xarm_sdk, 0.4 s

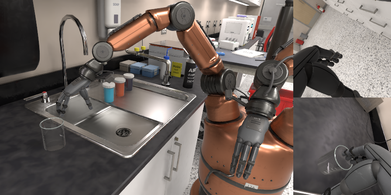R 486 -527 1047, 0 0 -100, 92 -40 0, 81, tips 13 -10 103, 18 89 104, 3 90 105, -11 90 102. L 429 -12 1056, 0 0 -100, -100 0 0, 81, tips 13 10 103, 18 -89 104, 3 -89 105, -11 -90 102. Camera 901 -12 1383, -79 -46 -40, -53 85 6
right.set_servo_cartesian([485.9, -526.9, 1047.2, -179.7, -0.1, 66.3])
right.set_gripper_position(850)
right.move_thumb(12.5, -10.3, 103.3)
right.move_index(17.7, 89.0, 104.3)
right.move_middle(3.3, 89.6, 105.3)
right.move_ring(-10.5, 89.9, 102.2)
left.set_servo_cartesian([429.1, -12.3, 1055.7, -180.0, 0.0, -90.0])
left.set_gripper_position(850)
left.move_thumb(12.6, 10.3, 103.3)
left.move_index(17.8, -89.0, 104.3)
left.move_middle(3.4, -89.5, 105.3)
left.move_ring(-10.6, -90.1, 102.1)

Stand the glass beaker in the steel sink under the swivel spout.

right.set_servo_cartesian([548.0, -563.4, 1052.7, -180.4, -0.1, 52.9])
left.set_servo_cartesian([428.9, -12.0, 1055.1, -180.0, 0.0, -90.0])
